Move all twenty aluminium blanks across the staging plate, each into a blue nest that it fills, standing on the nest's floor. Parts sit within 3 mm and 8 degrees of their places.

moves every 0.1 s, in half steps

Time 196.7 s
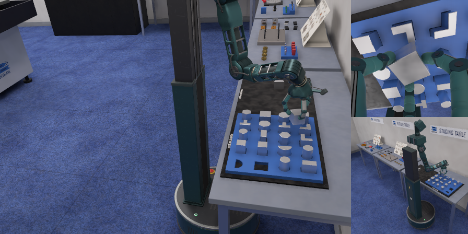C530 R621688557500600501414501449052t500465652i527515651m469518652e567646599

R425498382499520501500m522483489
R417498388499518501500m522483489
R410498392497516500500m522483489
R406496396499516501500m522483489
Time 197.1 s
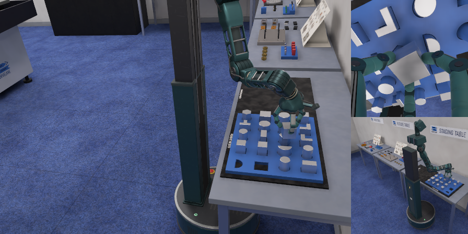C530 R603688532501600501408501461052t500465652i527515651m469518652e565643586

R399496403499516501500m522483489
R396498409499516501500m522483489
R402500423499514501500m522483489
R415504439499512501500m522483489
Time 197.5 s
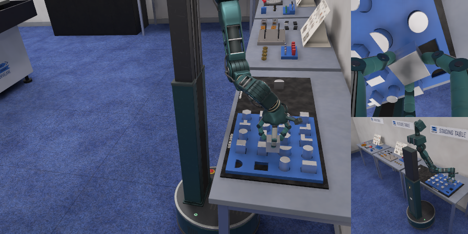C530 R582688513500600501404501472052t500465652i527515651m469518652e558637573

R437530461499508501500m522483489
R460554478m522482489
R483554492i484490493m522482489
R497540497m522482489
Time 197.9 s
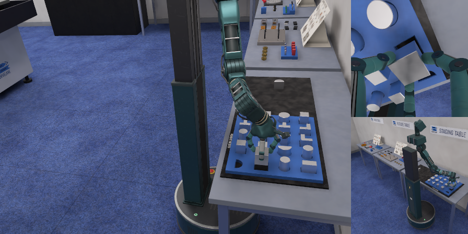C530 R572697507500600501403500475052t500465652i527515651m469518652e555634568

R501520499m522482489
Rm522482489
Rm522482489
Ri484490494m522482489
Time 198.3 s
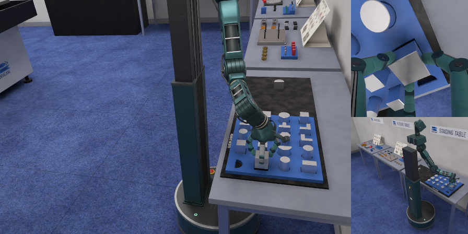C530 R572700507500600500403500475052t500465652i527515651m469518652e555634568

Rm522482489
Rm522482489
R500500500m522482489
R500504500500502500500m522482489
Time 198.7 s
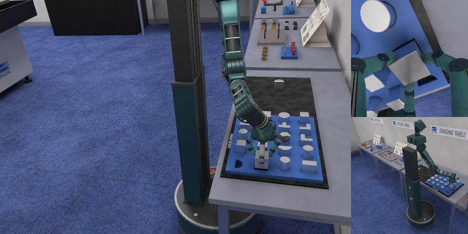C530 R572700507500600500403500475052t500465652i527516651m469518652e555634568

R500506500m522482489
R500508503i484490493m522482489
R500510503m522481489
R500510500i484491494m522481489
